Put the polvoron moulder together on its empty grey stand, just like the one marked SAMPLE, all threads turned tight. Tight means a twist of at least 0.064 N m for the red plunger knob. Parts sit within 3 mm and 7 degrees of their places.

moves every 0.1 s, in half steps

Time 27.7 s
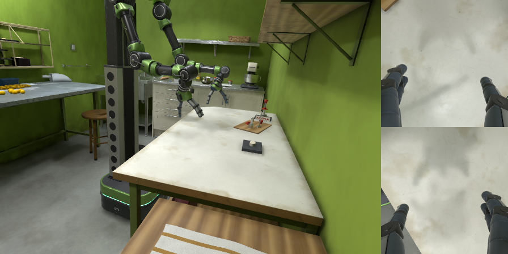C517 R500574539534594507578476443126t500425646i512574647m488574647e423507572 L551574650512596476402508482126t500575645i512426647m488426647e478504685

R497498501 L497498501
B501499497
B503496489
B506492479
B508488469
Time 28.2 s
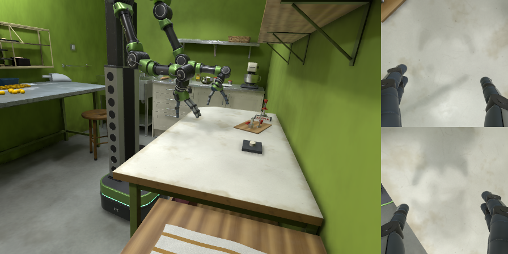C517 R496573532534594505576475440126t500425646i512574647m488574647e421507569 L552574641511596475401508487126t500575645i512426647m488426647e480504680

B511485459
B513481450
B515478442
B516476435
B518474430
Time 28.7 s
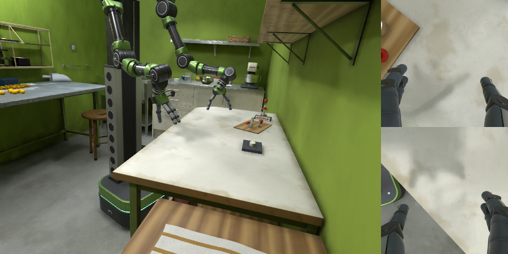C517 R470574499535594498561476425126t500425646i512574647m488574647e406507553 L548574593505596474401508509126t500575645i512426647m488426647e486504650

B519472426
B519471423
B519470422
B519470423
B519471424
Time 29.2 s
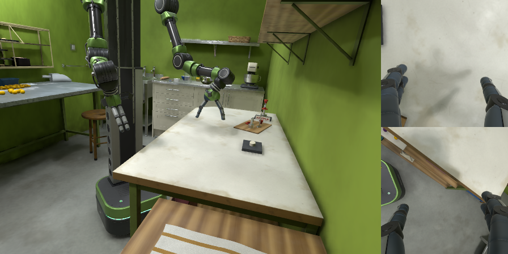C517 R424574464533594488536476410126t500425646i512574647m488574647e379507535 L526574532497596473407508537126t500575645i512426647m488426647e483504605

B518473427
B517474432
B515477438
B514480445
B512483454
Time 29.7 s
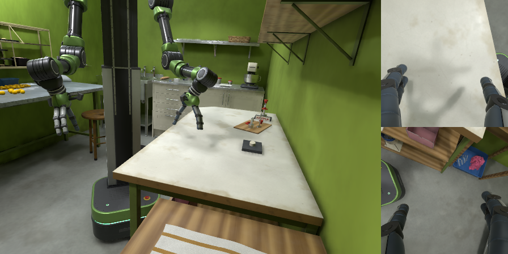C517 R383574449529594481515476404126t500425646i512574647m488574647e352507527 L498574492492596475418508557126t500575645i512426647m488426647e470504568

B510486463
B507490472
B505494483
B502497493
hold
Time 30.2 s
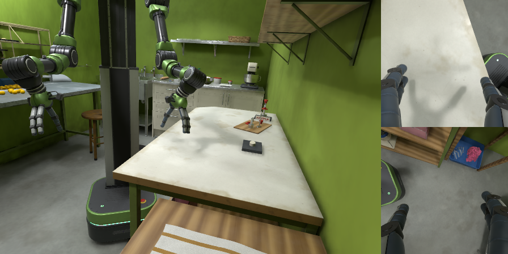C517 R365574445528594478507476403126t500425646i512574647m488574647e342507526 L484574477490596476424508564126t500575645i512426647m488426647e464504556

hold
hold
hold
hold
hold
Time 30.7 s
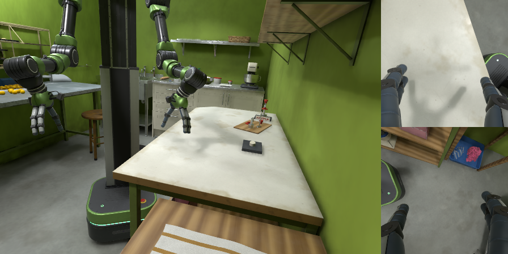C517 R366574445527594478507476403126t500425646i512574647m488574647e342507525 L484574477489596475424508564126t500575645i512426647m488426647e464504556

hold
hold
hold
hold
hold
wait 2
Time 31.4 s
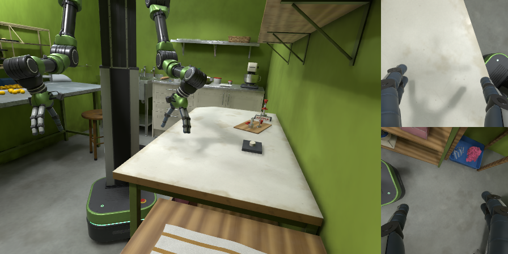C517 R366574445527594478507476403126t500425646i512574647m488574647e342507525 L484574477489596475424508564126t500575645i512426647m488426647e464504556

hold
L515496519494492499500t500496500i500504500m500504500
L533494537489482499500t500488500i500512500m500512500
L550492556483470498500t500488500i500512500m500512500
L559490565481464497500t500489500i500511500m500511500
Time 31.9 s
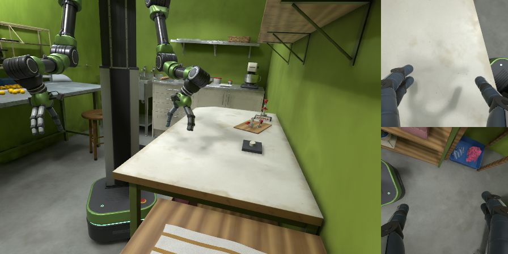C517 R366574445527594478507476403126t500425646i512574647m488574647e342507525 L489573482492595470418511557111t500565646i512437647m488437647e463507562

L564488570479460496500t500489500i500511500m500511500
L566488569477460497500t500489500i500511500m500511500
L565490568477460497500t500489500i500511500m500511500
L565490568477460497500t500489499i500511498m500511498
L563490567478458496500t500489494i500511493m500511493
